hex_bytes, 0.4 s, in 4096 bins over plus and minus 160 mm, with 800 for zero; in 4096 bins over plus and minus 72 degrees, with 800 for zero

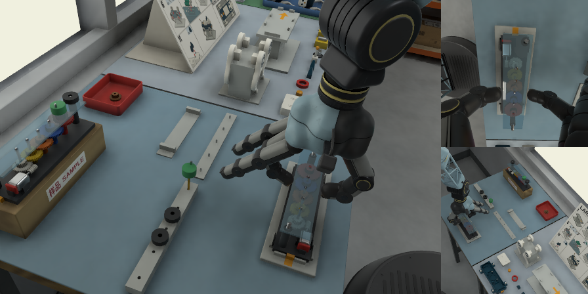R 174 441 413, -2 100 1, -95 -2 32, 44, tips 0 -34 158, 30 125 157, 0 33 160, -30 124 157. Camera 502, 5 66 75, 100 -8 0

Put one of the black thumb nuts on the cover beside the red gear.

81382C6FA800800800C9E8008507FF8008008008007BE801800800800
